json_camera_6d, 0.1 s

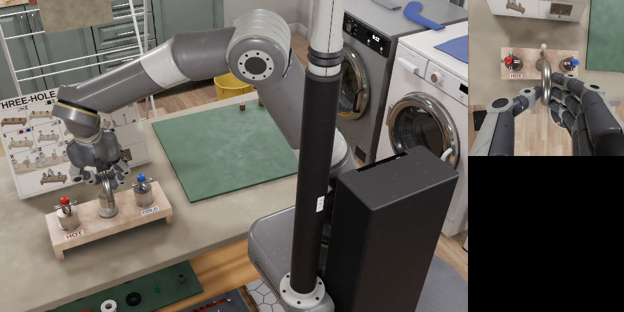R -321 48 1260, -3 53 85, 91 -33 24, 15, tips 0 -19 174, 30 17 177, 0 19 178, -30 17 177. Base. Camera 1054, -2 -79 -61
{"arm": {"position": [-0.321, 0.048, 1.260], "rotation": [-0.403, -0.783, 0.474, 0.915, -0.325, 0.241], "gripper": 0.015, "thumb": [0.000, -0.019, 0.174], "index": [0.030, 0.017, 0.177], "middle": [0.000, 0.019, 0.178], "ring": [-0.030, 0.017, 0.177]}, "base": [0.000, 0.000, 0.000]}

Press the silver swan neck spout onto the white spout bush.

{"arm": {"position": [-0.320, 0.053, 1.262], "rotation": [-0.401, -0.790, 0.464, 0.915, -0.325, 0.239], "gripper": 0.000, "thumb": [0.000, 0.003, 0.165], "index": [0.030, 0.004, 0.172], "middle": [0.000, 0.001, 0.170], "ring": [-0.030, 0.004, 0.172]}, "base": [0.000, 0.000, 0.000]}
